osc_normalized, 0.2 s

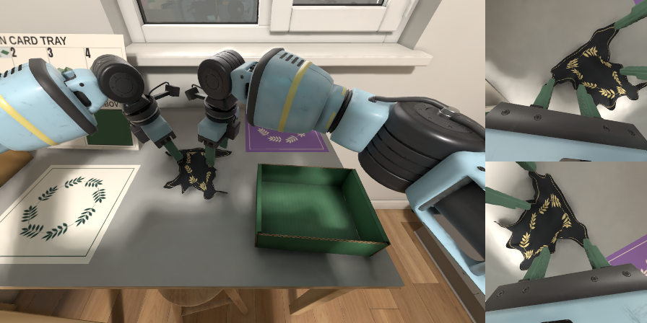R 602 67 819, 7 15 -99, 92 -38 0, 64. L 610 188 817, 14 -18 -97, -78 -63 1, 44. Base. Head 0 46. Camera 240 0 1154, 70 0 -72, 0 -100 0

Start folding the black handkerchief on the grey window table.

[-0.005, -0.018, -0.022, -0.095, 0.036, 0.038, -0.12, -0.006, 0.012, -0.016, 0.114, 0.073, -0.092, 0.21, 0.000, 0.000, 0.000, 0.000, 0.000]
